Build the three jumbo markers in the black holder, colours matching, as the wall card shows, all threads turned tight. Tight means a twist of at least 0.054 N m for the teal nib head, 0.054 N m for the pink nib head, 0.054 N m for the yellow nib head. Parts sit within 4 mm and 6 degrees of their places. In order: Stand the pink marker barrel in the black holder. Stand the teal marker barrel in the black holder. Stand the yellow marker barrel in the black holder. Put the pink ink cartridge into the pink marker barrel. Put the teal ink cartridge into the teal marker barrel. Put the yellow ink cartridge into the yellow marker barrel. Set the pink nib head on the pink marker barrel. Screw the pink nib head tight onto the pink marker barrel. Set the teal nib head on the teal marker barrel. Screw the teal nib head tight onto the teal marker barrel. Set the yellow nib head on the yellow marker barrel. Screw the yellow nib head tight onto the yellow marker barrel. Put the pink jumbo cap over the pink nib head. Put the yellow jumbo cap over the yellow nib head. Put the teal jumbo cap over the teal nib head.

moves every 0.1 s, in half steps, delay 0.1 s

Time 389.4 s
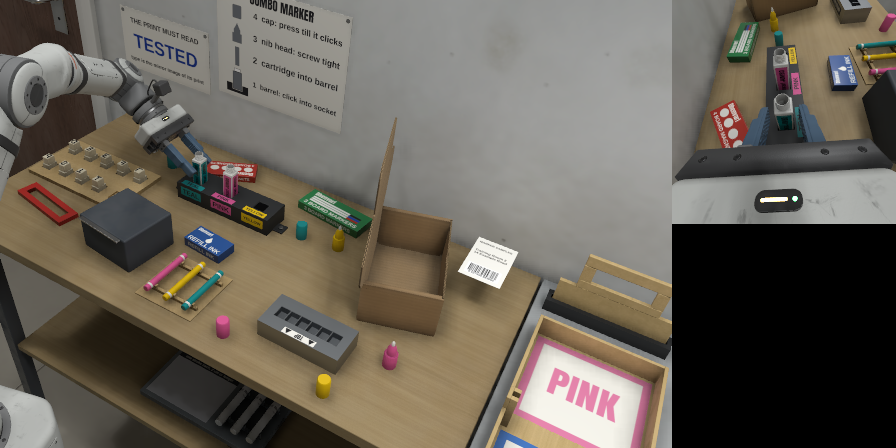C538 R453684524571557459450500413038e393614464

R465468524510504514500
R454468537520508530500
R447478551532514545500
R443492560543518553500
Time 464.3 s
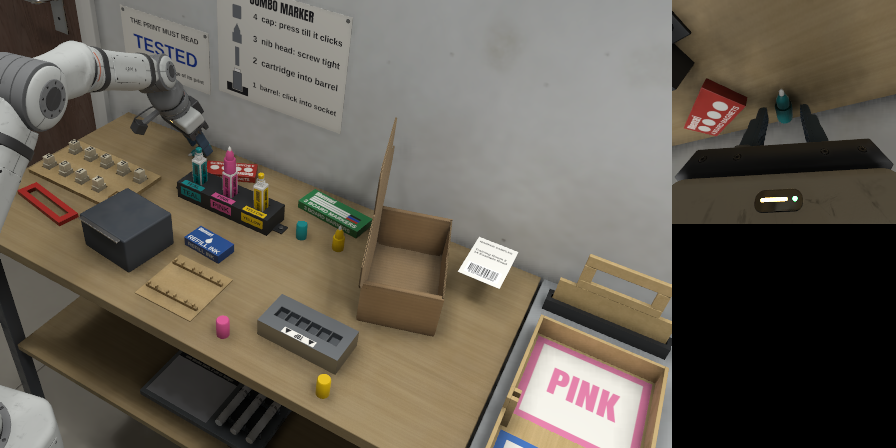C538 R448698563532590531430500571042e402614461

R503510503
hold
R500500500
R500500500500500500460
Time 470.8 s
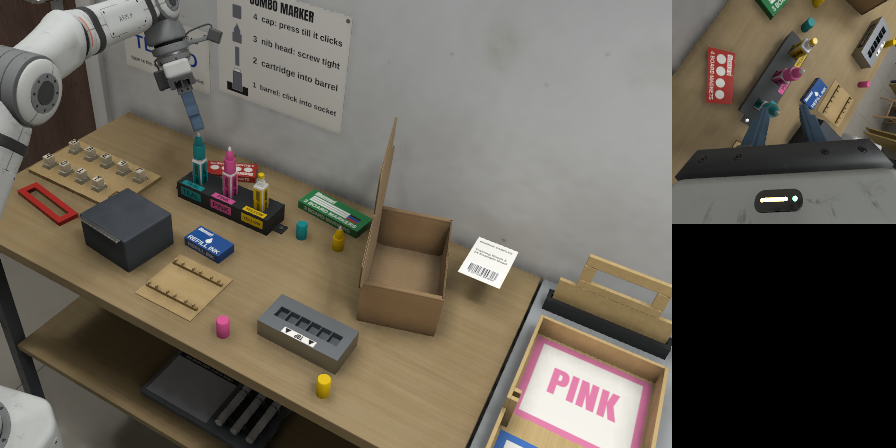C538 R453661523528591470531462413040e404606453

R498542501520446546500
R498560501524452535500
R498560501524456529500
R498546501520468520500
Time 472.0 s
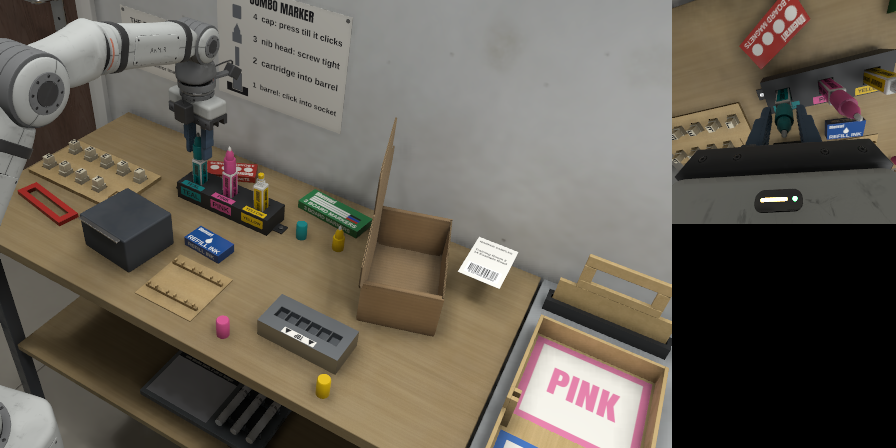C538 R452676524499600499578500438023e409600444

hold
hold
R500500500500506500493
R500500500500532500504
R500500500500562500500
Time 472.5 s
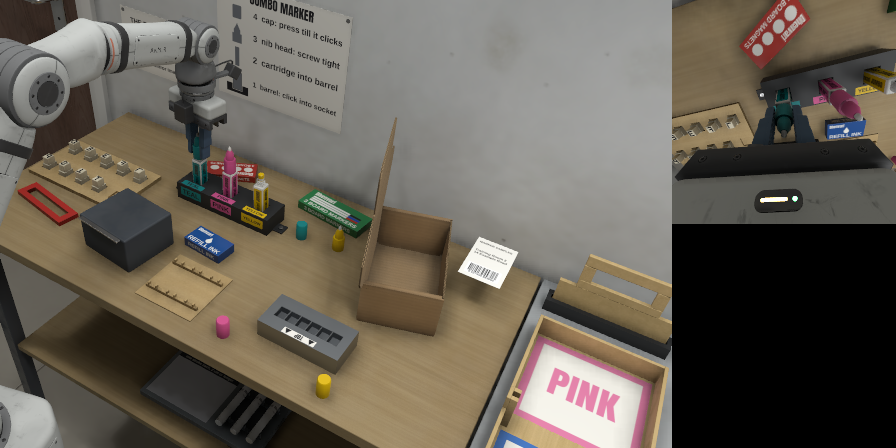C538 R452676524499600499576500435022e409600444

R500500500500592500500
R500500500500608500500
R500500500500616500500
R500500500500618500500
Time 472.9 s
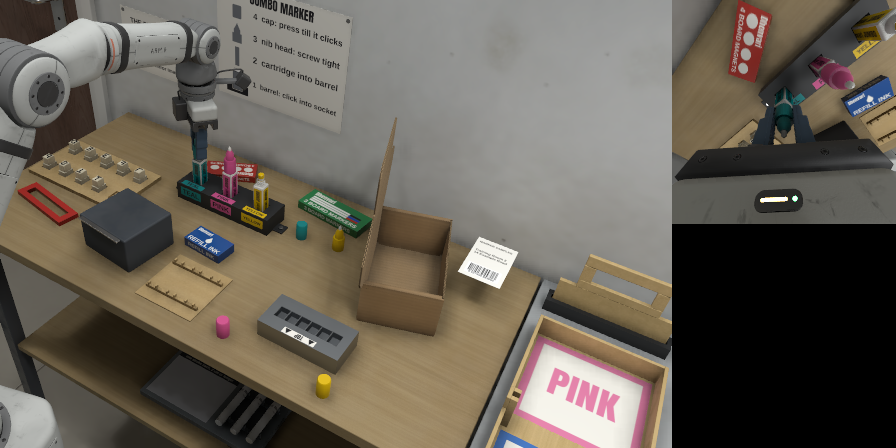C538 R453676524499600500510500401022e409600444

R500500500500618500500
R500500500500618500500
R501500502500618500500
R501500502500618500500
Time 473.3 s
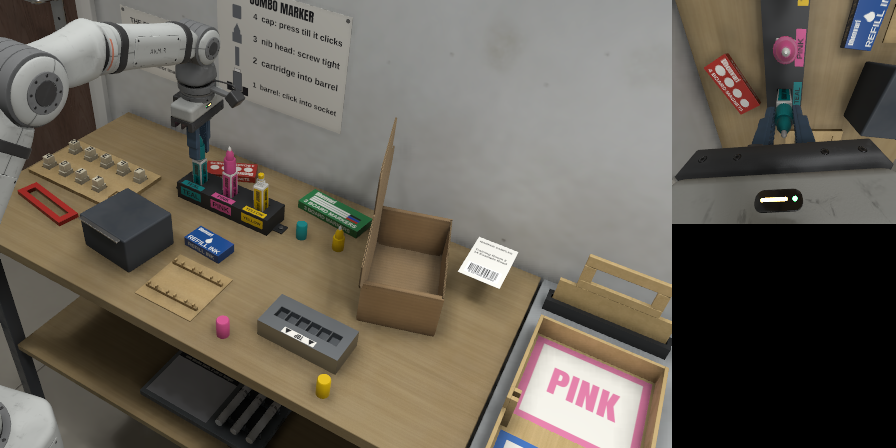C538 R453676524499600501433500426022e409600443

R501500502502618499500
R501500502502618499500
R501500502502618499500
R501500502502618499500
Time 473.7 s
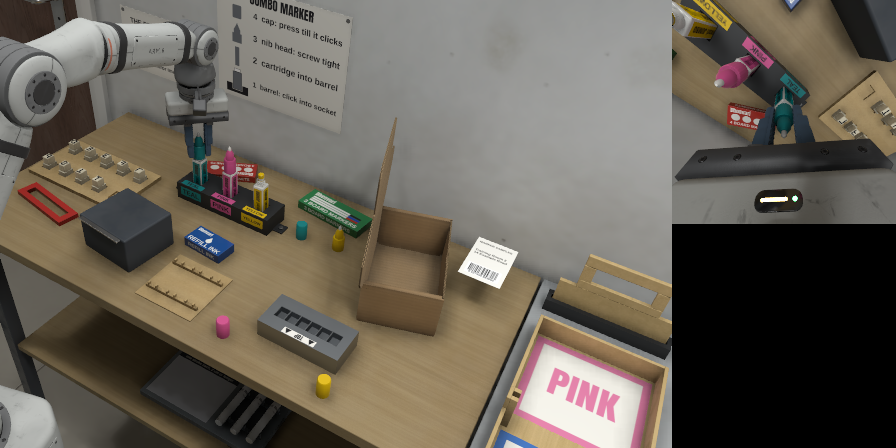C538 R453676524500600502400500500022e408599443

R501500502502618499500
R500500500500618500500
R502500499500618500500
R502500499500618500500
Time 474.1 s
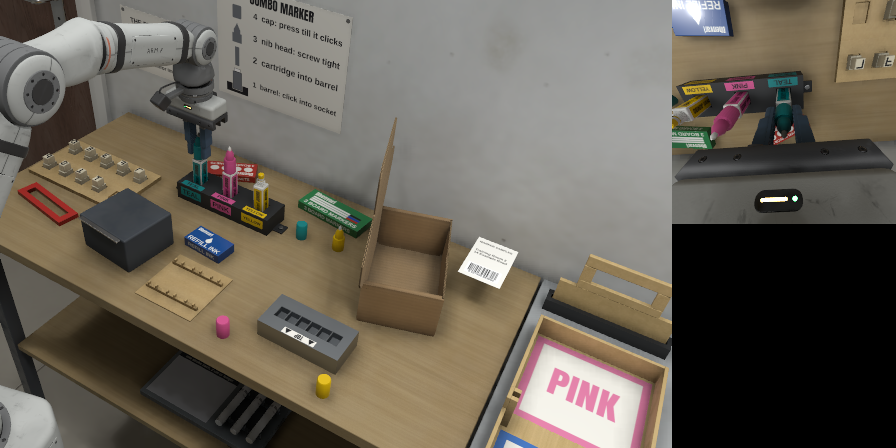C538 R453676524502600501425500567022e408599443

R500500500500618500500
R500500500500618500500
R500500500501618498500
R500500500502618499500
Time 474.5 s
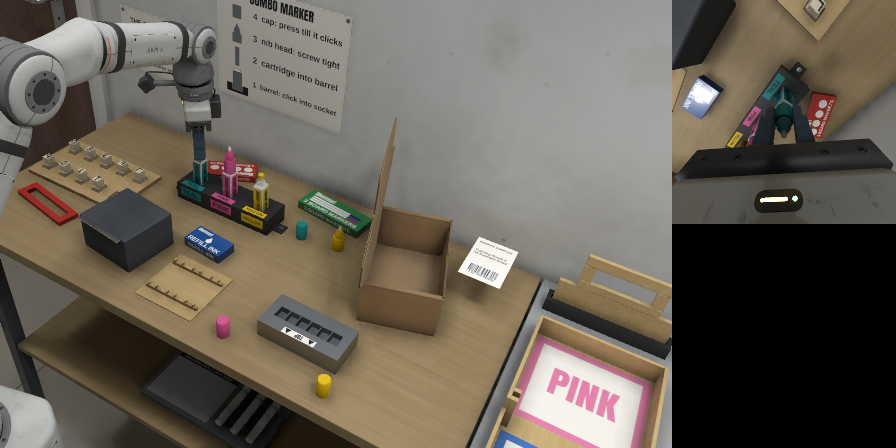C538 R453676524502600500499500600022e408600444

R500500500502618499500
R500500500500618500500
R500500500500618500500
R500500500502618499500
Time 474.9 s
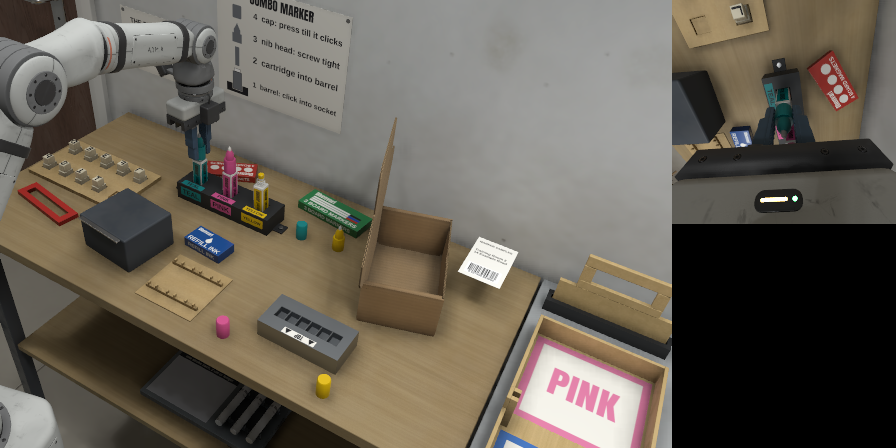C538 R453676524502600498574500568022e408600444

R500500500502618499500
R500500500502614499500
R501500502500596500500
R501500502499572498500
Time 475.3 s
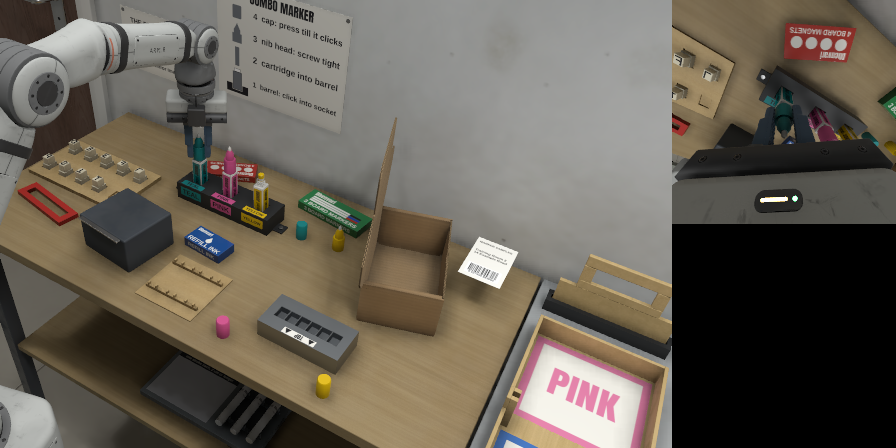C538 R453676524500600499600500493022e409601444

R500500500499540498500
R500500500
R500500500502502499500
hold
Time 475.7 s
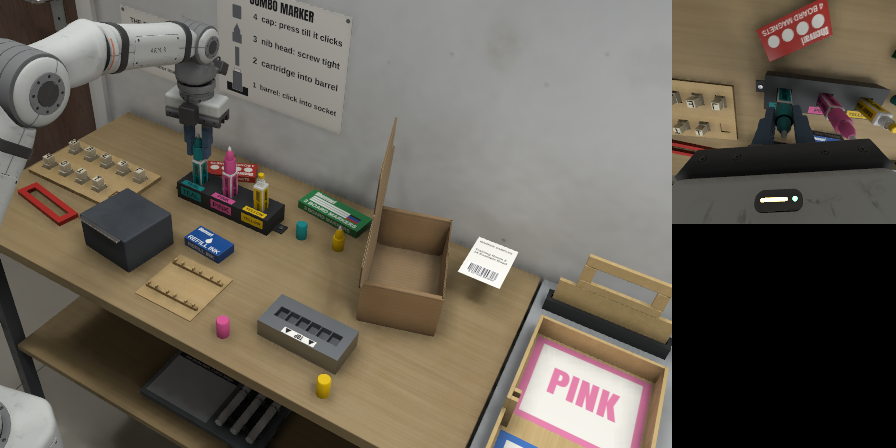C538 R452676524500600499595500469022e409601444

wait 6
R501500502500500500510
hold
hold
hold
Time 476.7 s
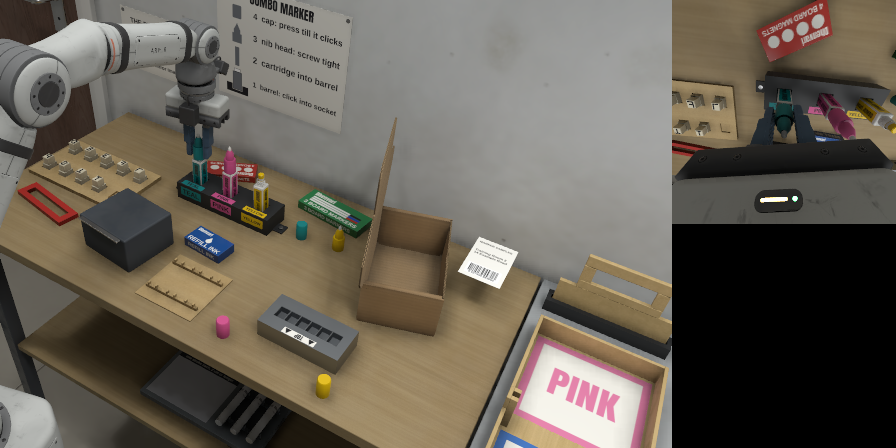C538 R453676524500600498595500469032e409601445

hold
hold
R499500498500480500500
R499500498500442500500
R500500500502408499500
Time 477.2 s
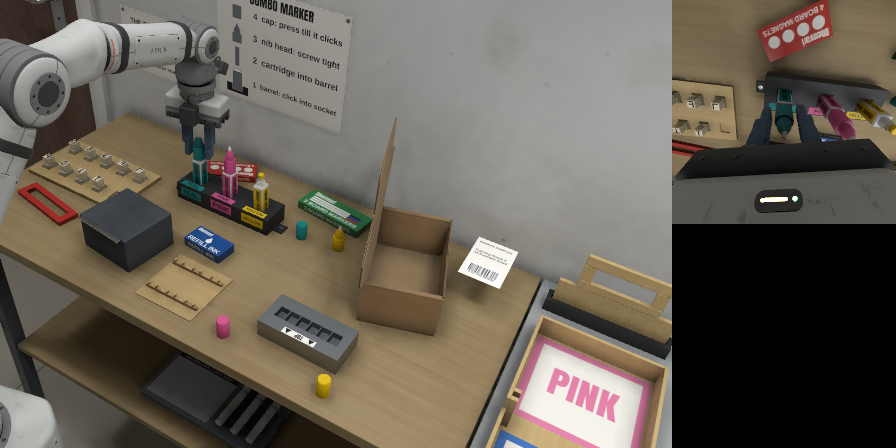C538 R452676524500600498598500478032e409601444

R500500500502390499500
R502500499500384500500
R502498499500382500500
R500500500500382500500
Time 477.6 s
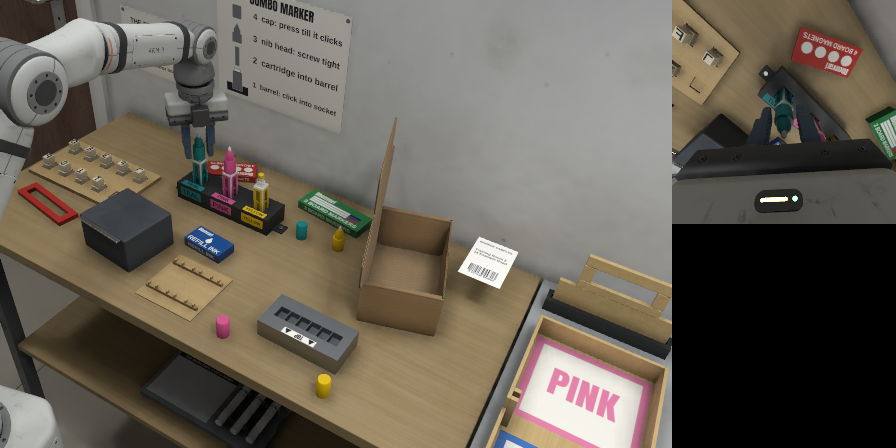C538 R453676524501600499585499552032e408600444

R500498500500382500500
R500500500500382500500
R501500502500382500500
R500500500500384500500
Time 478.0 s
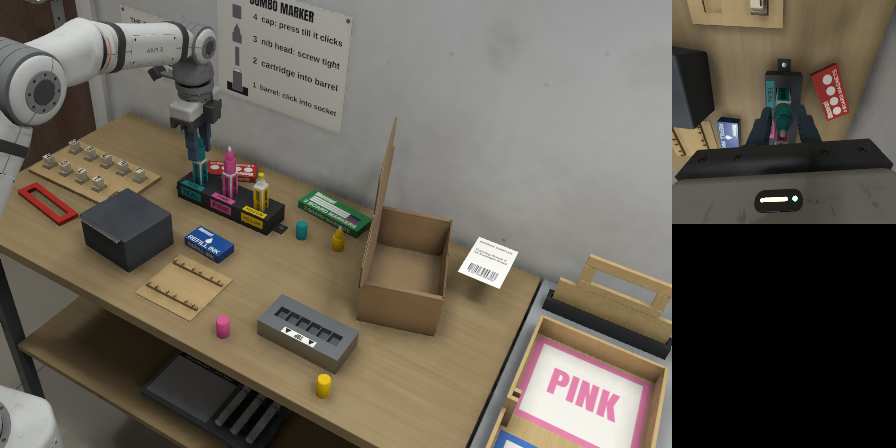C538 R453676524502600500518499598032e408600443

R500500500500384500500
R500500500500382500500
R500500500500382500500
R500500500500382500500
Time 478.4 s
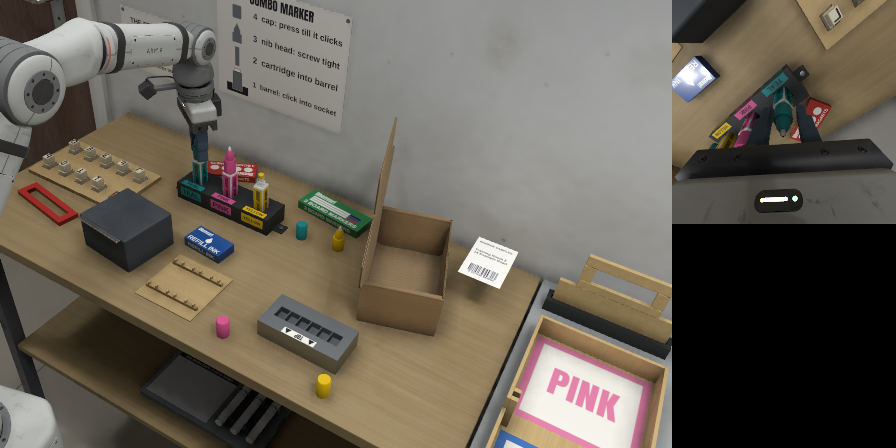C538 R453676524502600502440500580032e408599443

R500500500500382500500
R498498501500388500500
R498500501500398500500
R499500498500424500500
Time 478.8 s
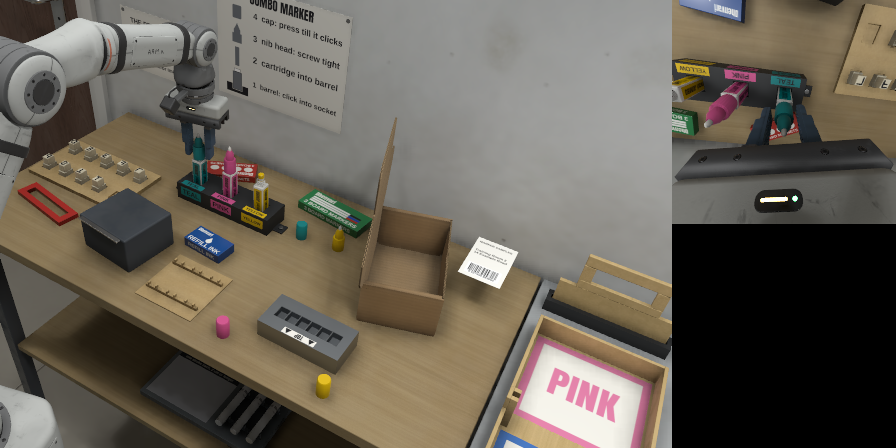C538 R452676524500600503400500503032e408599443

R501500498500462500500
hold
hold
R498500501500500500484
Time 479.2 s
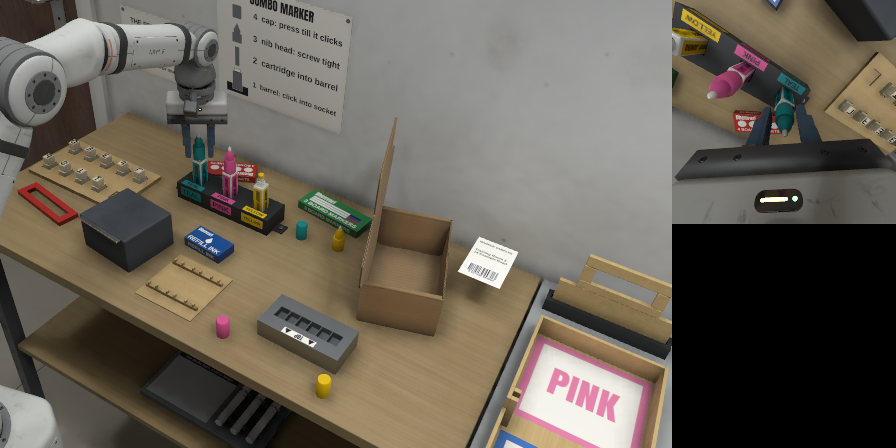C538 R453676524500600503401500487032e409599443

hold
hold
hold
hold
